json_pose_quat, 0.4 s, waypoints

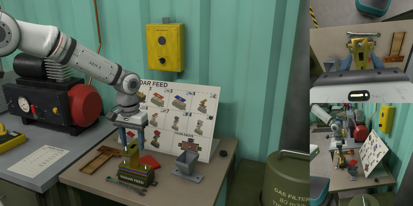R 551 -54 146, 1 0 -100, -32 95 0, 58. Camera 68 -677 612, 64 67 -38, 71 -71 -5
{"arm": {"position": [0.551, -0.054, 0.146], "rotation": [0.004, -0.162, 0.987, 0.001], "gripper": 0.058}}

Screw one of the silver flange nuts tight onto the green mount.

{"arm": {"position": [0.547, 0.002, 0.163], "rotation": [-0.078, -0.057, 0.995, 0.006], "gripper": 0.026}}
